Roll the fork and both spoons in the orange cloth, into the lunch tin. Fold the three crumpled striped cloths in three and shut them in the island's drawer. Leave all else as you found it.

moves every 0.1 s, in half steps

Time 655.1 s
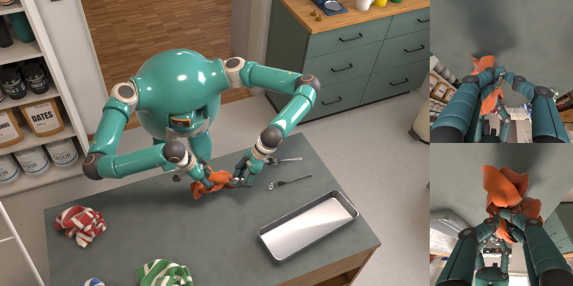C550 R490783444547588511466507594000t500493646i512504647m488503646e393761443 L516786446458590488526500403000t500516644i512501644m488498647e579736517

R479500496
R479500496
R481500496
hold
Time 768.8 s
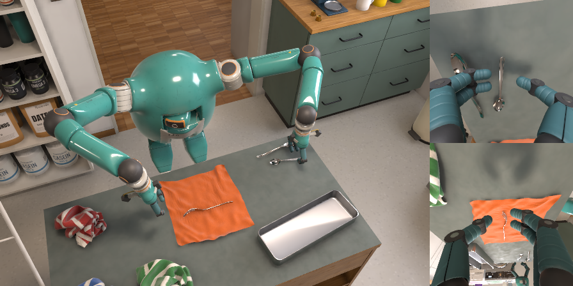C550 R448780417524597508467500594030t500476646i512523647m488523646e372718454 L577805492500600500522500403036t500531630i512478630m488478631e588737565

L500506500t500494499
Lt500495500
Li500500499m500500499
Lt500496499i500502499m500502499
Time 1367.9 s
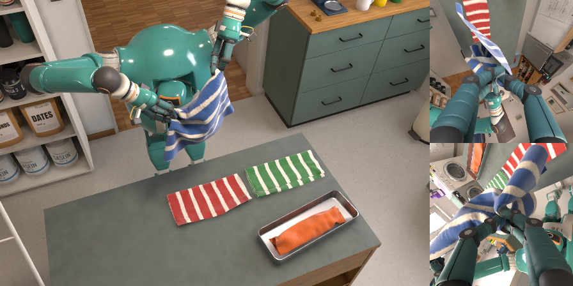C550 R461709453564575516424559529000t500494646i512506648m488506647e359689473 L497675466473582449530457415000t500502645i512498647m488494648e546664552

hold
hold
R500500500
hold
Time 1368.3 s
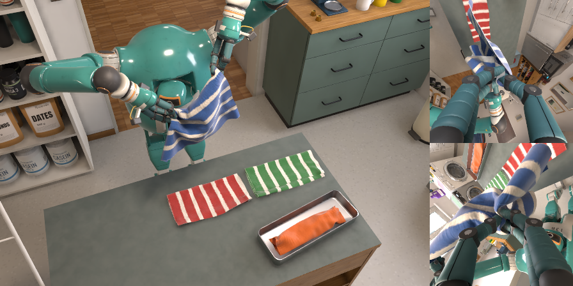C550 R461709453564575516424559529000t500494646i512506648m488506647e359689473 L497675466473582449530457415000t500502645i512498647m488494647e546664552

hold
hold
hold
hold
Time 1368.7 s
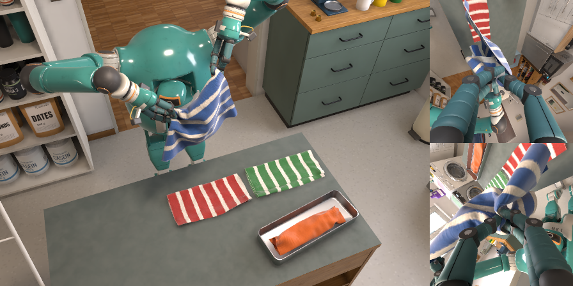C550 R461709453564575516424559529000t500494646i512506648m488506647e359689473 L497675466473582449530457415000t500502645i512498647m488494647e546664552

hold
hold
hold
hold
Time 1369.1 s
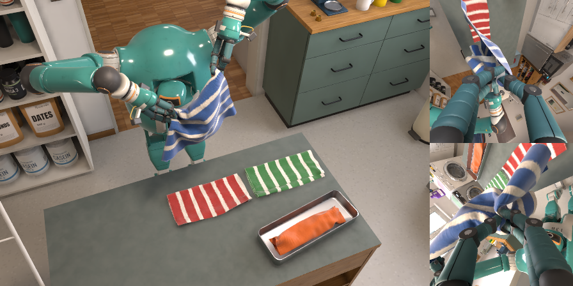C550 R461709453564575516424559529000t500494646i512506648m488506647e359689473 L497675466473582449530457415000t500502645i512498647m488494647e546664552

hold
hold
hold
Rt500528483i500478488
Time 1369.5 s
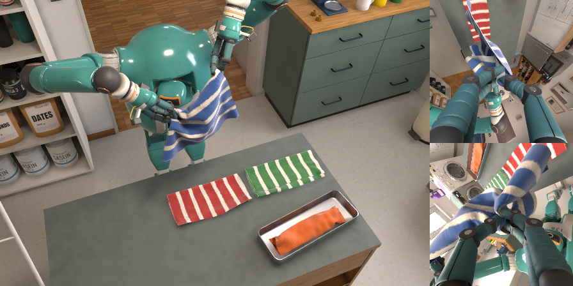C550 R461709453564575516424559529000t500494646i512506648m488506647e359689473 L497675466473582449530457415000t500502645i512498647m488494647e546664552

R500498500t500516490i500488493m500488493
R498498500t500495497i500506497m500506498
R498498500t500482499i500517499m500516499
R498498498t500480500i500519500m500518500
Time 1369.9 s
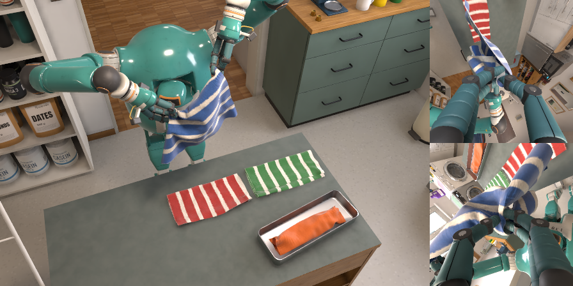C550 R461708453564575516424559529013t500485645i512514646m488515646e358689473 L497675466473582449530457415000t500502645i512498647m488494647e546664552

R498498498i500515501m500515501
R498498500t500494500i500506500m500506500
R498498500t500499500
hold
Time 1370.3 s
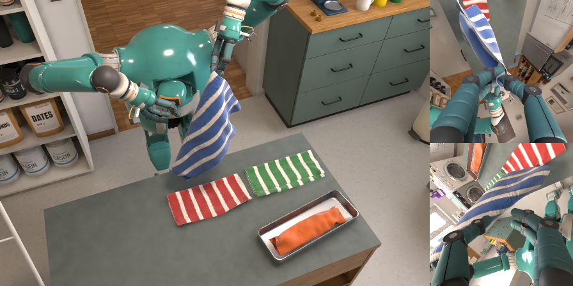C550 R460708453564575516424559529032t500475645i512524646m488524646e358689473 L497675466473582449530457415000t500502645i512498647m488494647e546664552

R500498498
hold
hold
hold
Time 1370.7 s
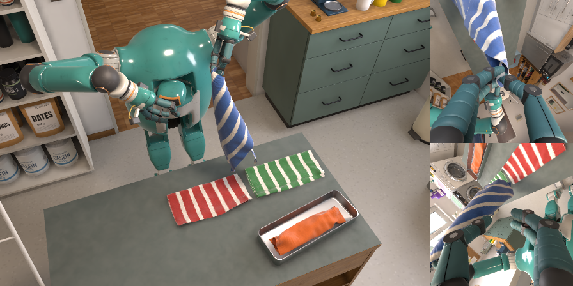C550 R460708453564575516424559529032t500475645i512524646m488524646e358689473 L497675466473582449530457415000t500502645i512498647m488494647e546664552

hold
R498500500
hold
hold
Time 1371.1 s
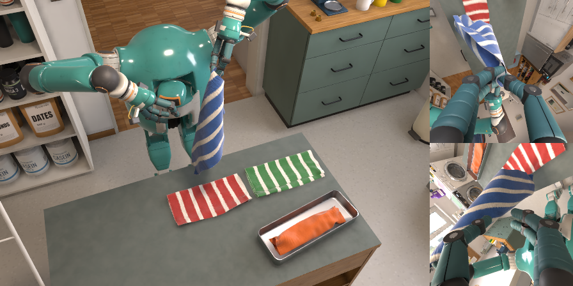C550 R460708453564575516424559529032t500475645i512524646m488524646e358689473 L497675466473582449530457415000t500502645i512498647m488494647e546664552

hold
hold
R474504491512506500500
R448510482525510501500
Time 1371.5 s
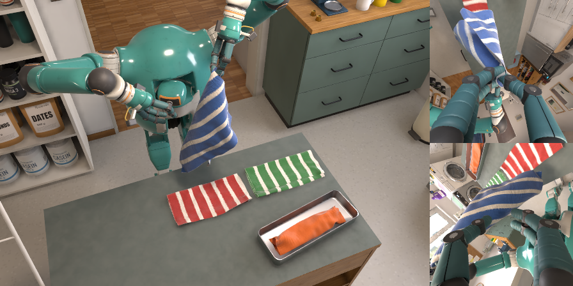C550 R456708452565574519425557534032t500475645i512524646m488524646e357689473 L497675466473582449530457415000t500502645i512498647m488494647e546664552

R442512477529512501500
R449514479529512501500
R460518485531512500500
R471520489530512496500e480516504
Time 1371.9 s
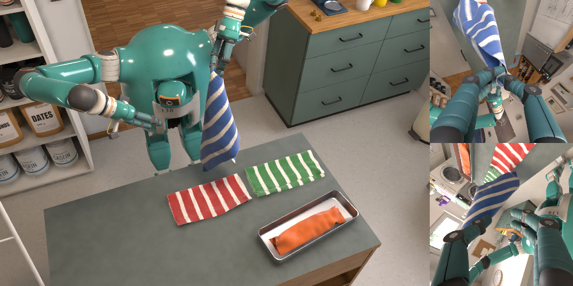C550 R446712448567568529429547553032t500475645i512524646m488524646e351694474 L497675466473582449530457415000t500502645i512498647m488494648e546664552

R478522492527512495500e481512506
R480524492529512492500
R482528491529510492500
R482530493529510492500
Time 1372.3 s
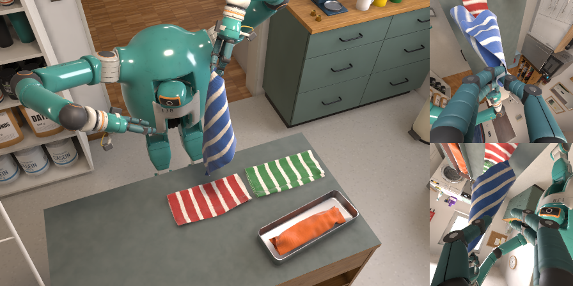C550 R442717447573557537436537568032t500475645i512524646m488524646e347698475 L497675466473581449530457415000t500502645i512498647m488494647e546664552

R485532495529512492500
R487534496529512492500
R491534496529510490500
R493536497529510490500
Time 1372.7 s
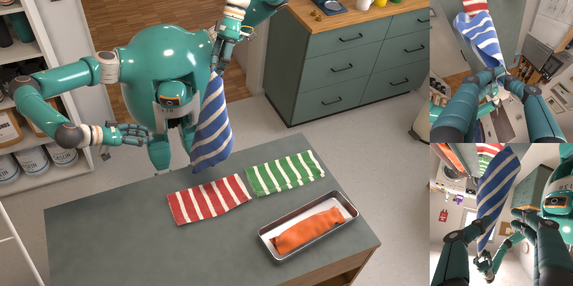C550 R440724446580543542445525580032t500475645i512524646m488524646e343704476 L497675466473582449530457415000t500502645i512498647m488494647e546664552

R495538497527512491500
R498538498526512489500
R502538502526512485500
R505538503523514481500
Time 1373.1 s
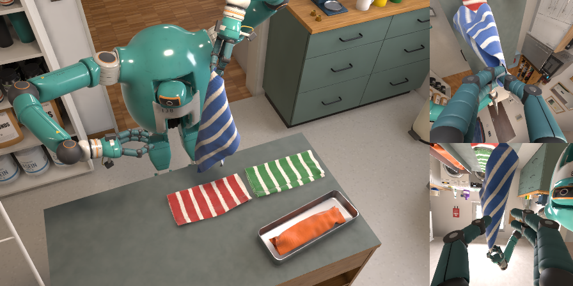C550 R440732446587527541454513588032t500475645i512524646m488524646e339710476 L497675466473581449530457415000t500502645i512498647m488494647e546664552

R509540504521514482500
R513542506521514482500
R516544507523512481500
R516542507521512484500
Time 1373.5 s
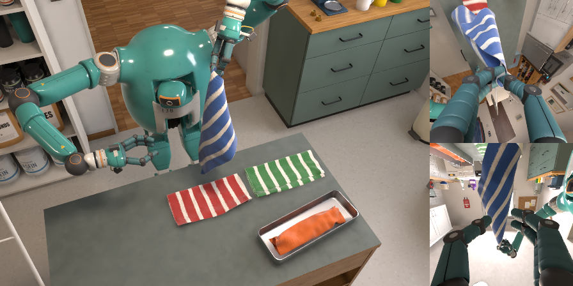C550 R443741447593508535464503593032t500475645i512524646m488524646e336717477 L497675466473582449530457415000t500502645i512498647m488494647e546664552

R511526504512508489500
R504508501
hold
hold
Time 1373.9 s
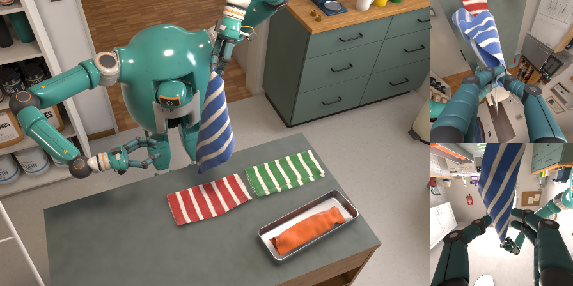C550 R444743447594504533467501594032t500475645i512524646m488524646e336720476 L497675466473581449530457415000t500502645i512498647m488494647e546664552

hold
hold
hold
hold
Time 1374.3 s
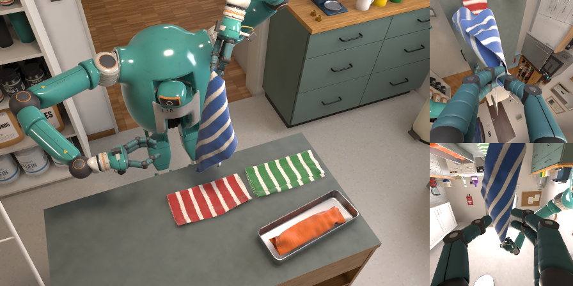C550 R444743447594504533467501594032t500475645i512524646m488524646e336720476 L497675466473582449530457415000t500502645i512498647m488494647e546664552

hold
hold
hold
hold
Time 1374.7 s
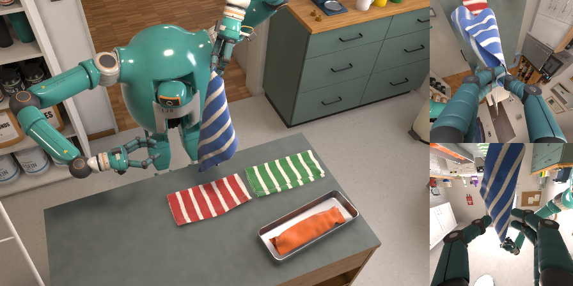C550 R444743447594504533467501594032t500475645i512524646m488524646e336720476 L497675466473582449530457415000t500502645i512498647m488494647e546664552

hold
hold
hold
hold
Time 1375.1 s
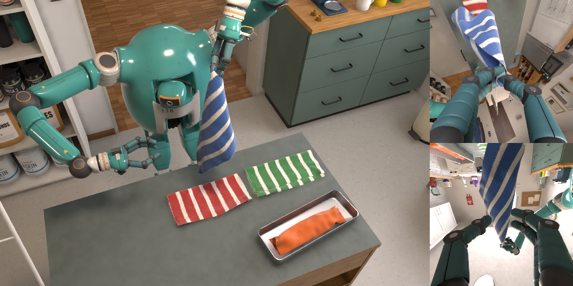C550 R444743447594504533467501594032t500475645i512524646m488524646e336720476 L497675466473581449530457415000t500502645i512498647m488494647e546664552

hold
hold
hold
hold
